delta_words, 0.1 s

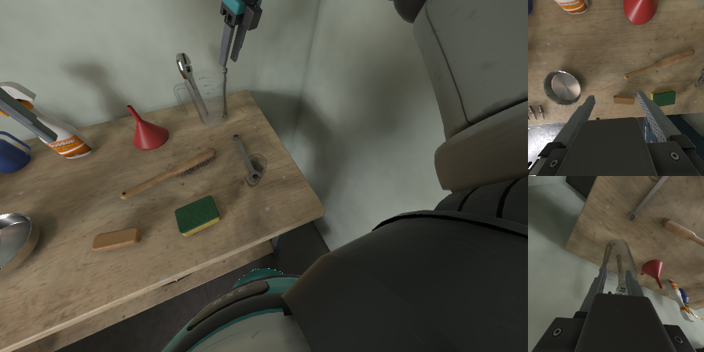R -92 214 515, -39 90 18, -56 -8 -83, 34. L -395 200 197, 0 100 0, 92 0 39, 80. Camera 434, 0 83 55, 100 0 0

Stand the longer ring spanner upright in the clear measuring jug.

R right 13 near 44 tipnear 1 cw 7 tipright 1 L right 0 tipaway 0
